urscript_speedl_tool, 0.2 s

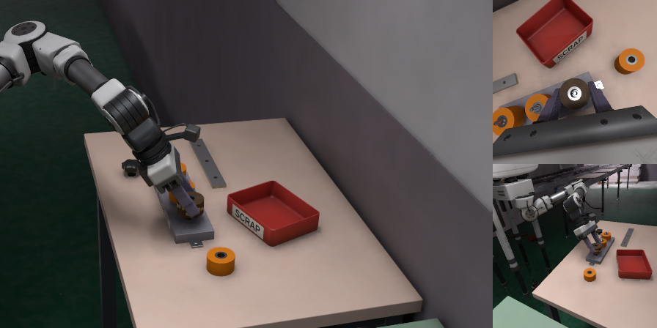R -61 817 1337, 53 84 6, 13 -1 -99, 49. Camera 882, 3 48 88, 100 -5 0

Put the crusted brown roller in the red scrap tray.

speedl(in_tool([0.106, -0.004, -0.128, 0.00, 0.00, 0.00]), a=5)
rq_move(163)
